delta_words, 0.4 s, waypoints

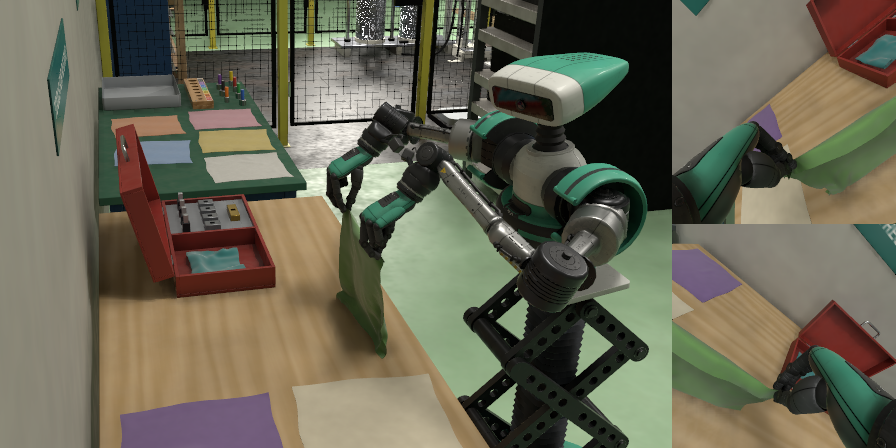R 35 706 1674, -1 100 0, -97 -1 -26, 0, tips 15 38 126, 22 51 126, 7 50 126, -10 43 55, -22 42 51. L 100 708 1444, 1 100 0, 97 -1 26, 0, tips 15 -47 123, 24 -45 124, 5 -49 124, -10 -43 56, -22 -42 51. Base. Camera 951, 1 41 91, 100 -2 0

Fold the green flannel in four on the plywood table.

R left 29 down 33 near 8 tipaway 0t505536482i497484492m497484491r500500500l500500500 L left 29 down 32 near 8 tipaway 0 open 1t504473485i494513494m500512492r500500500l501501500 B500500500
